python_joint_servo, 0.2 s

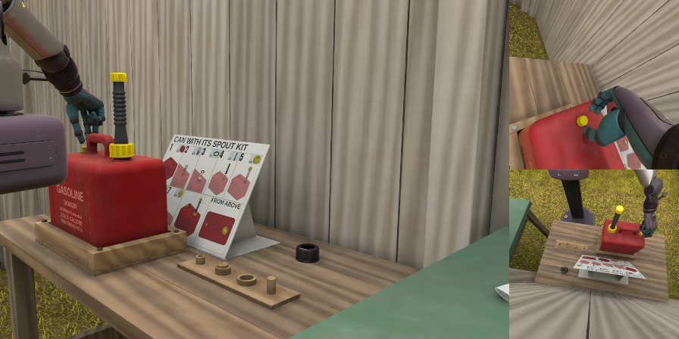R joints -64 67 -36 53 18 32 17, 583 521 275, 8 -10 -99, 89 46 3, 32, tips 16 23 124, 23 70 125, 7 71 125, -10 41 66, -22 39 60. Torso joints 716. Base. Camera -177 -590 390, 80 58 -16, 59 -81 0
arm.servo_j([-1.125, 1.171, -0.637, 0.929, 0.306, 0.556, 0.291])
arm.gripper.move(0.032)
arm.move_thumb(0.016, 0.023, 0.124)
arm.move_index(0.023, 0.070, 0.125)
arm.move_middle(0.007, 0.071, 0.125)
arm.move_ring(-0.010, 0.041, 0.066)
arm.move_little(-0.022, 0.039, 0.060)
torso.move(0.716)
base.move(0.000, 0.000, 0.000)

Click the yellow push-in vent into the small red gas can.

arm.servo_j([-1.160, 1.068, -0.655, 1.009, 0.301, 0.583, 0.262])
arm.move_thumb(0.015, 0.022, 0.125)
arm.move_ring(-0.010, 0.041, 0.065)
